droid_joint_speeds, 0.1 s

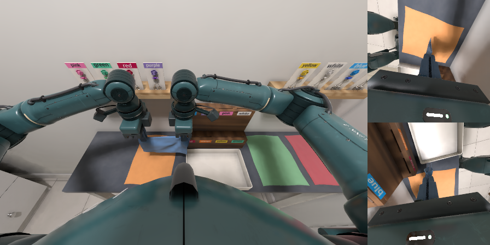R joints 78 16 -80 108 81 -100 1, 369 0 176, 0 0 -100, -100 1 0, 3. L joints 73 44 -72 123 82 -101 -13, 367 146 179, 1 -1 -100, 100 0 1, 3. Torso joints 378. Base. Head 0 48. Camera 108 0 544, 67 0 -74, 0 -100 0

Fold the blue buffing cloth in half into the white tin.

[-0.04, 0.44, 0.06, 0.29, 0.03, 0.00, -0.16, 1.00, 0.05, -0.47, -0.07, -0.18, -0.06, -0.07, 0.28, 1.00, 0.000, 0.000, 0.000, 0.00, 0.00, 0.00]
